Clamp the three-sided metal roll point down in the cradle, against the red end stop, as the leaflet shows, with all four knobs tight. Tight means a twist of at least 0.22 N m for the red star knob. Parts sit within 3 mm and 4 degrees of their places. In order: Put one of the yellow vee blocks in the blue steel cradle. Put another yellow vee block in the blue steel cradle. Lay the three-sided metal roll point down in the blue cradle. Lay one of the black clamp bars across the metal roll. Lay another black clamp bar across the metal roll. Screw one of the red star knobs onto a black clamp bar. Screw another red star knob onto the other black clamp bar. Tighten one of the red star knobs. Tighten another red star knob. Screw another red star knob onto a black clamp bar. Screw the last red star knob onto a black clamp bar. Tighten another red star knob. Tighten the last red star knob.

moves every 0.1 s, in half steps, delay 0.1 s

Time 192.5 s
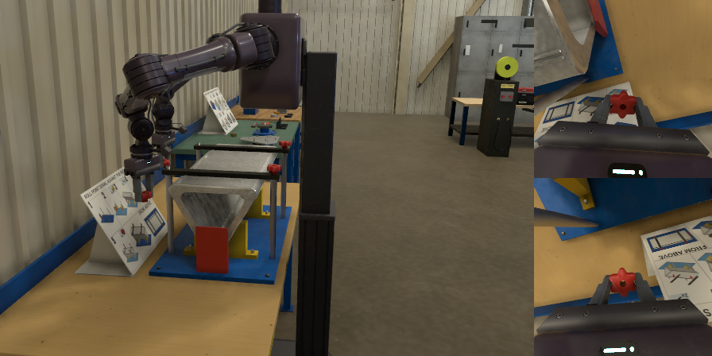C516 R402624738497600507481506402042e457511762 L410620620500600500460500408042e432524554

R567432524512406484500e542472531 L521444563500442500500e461448553
R568432530510406483500 L520452564500440500500e462444562
R567432534509406481500 L518456563500440497500e468444561
R564434537506408482500 L518460560501438498500e474456563
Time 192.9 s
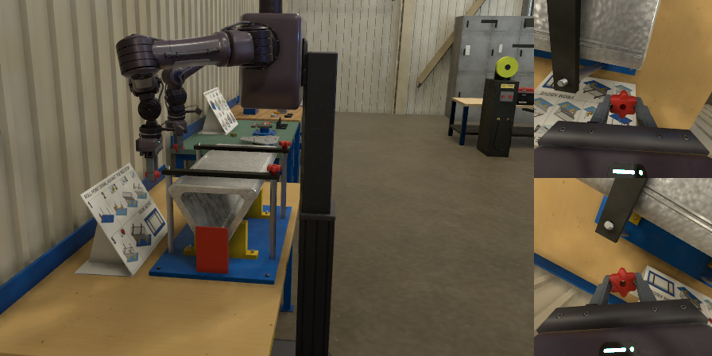C516 R417609744500599515551513415042e468504770 L414608634500600500503500400042e424514564

R563440539504412481500 L519466556500434500500
R559450538504416481500 L520470554500434500500
R549468531505428484500 L519472549500432500500
R538486526504446488500 L515474541500428500500e491434560
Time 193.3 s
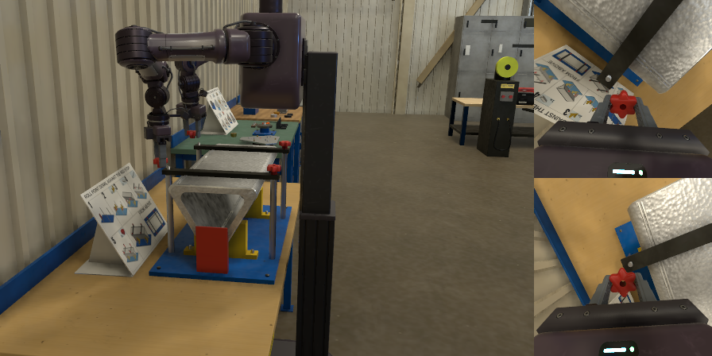C516 R429597753502598519594505465042e482499777 L418601647501600500551500414042e420509576

R524500515501466491500 L511478533500424500500e494422552
R512508507501482496500 L510478524500420500500e500456534
L511484518500418500500e499484522
R502498497 L508486513500416500500e500484517
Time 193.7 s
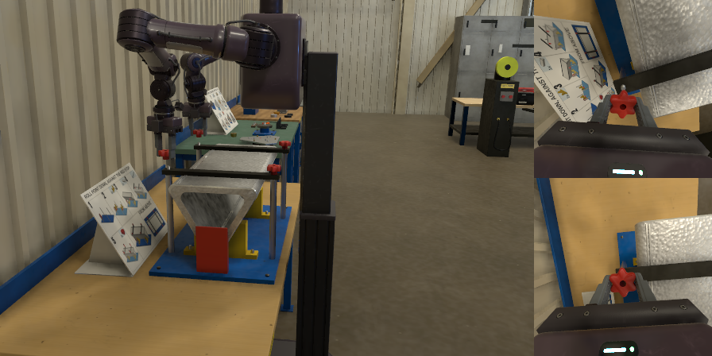C516 R434598757502598520599500487042e488500778 L420596654501600500590499457042e419498586

L507492508500416500500e499498512
L508496503500420500500e500498507
L506504502502432501500e500496510
L504510501500446500500
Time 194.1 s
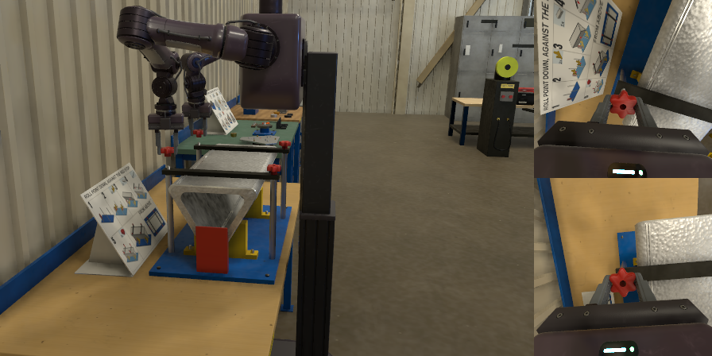C516 R434598756502598520599500487042e489500778 L421595656501600500599499517042e419497588

L503512500500466500500
L502512497500484500500
L501506496502494501500
hold
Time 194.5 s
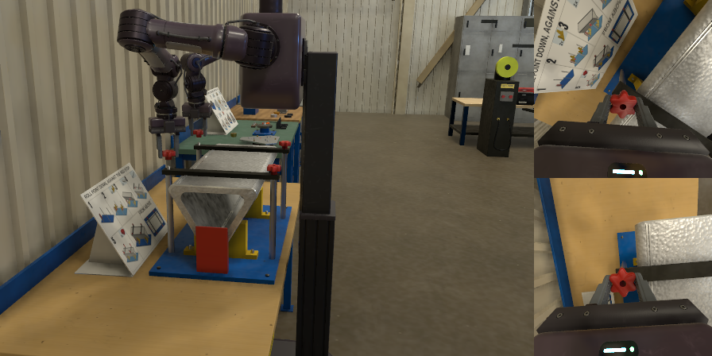C516 R434598756502598520599500487042e488500778 L421598656501600500592499538042e418499589

L502498497500500500500
hold
hold
R501498498
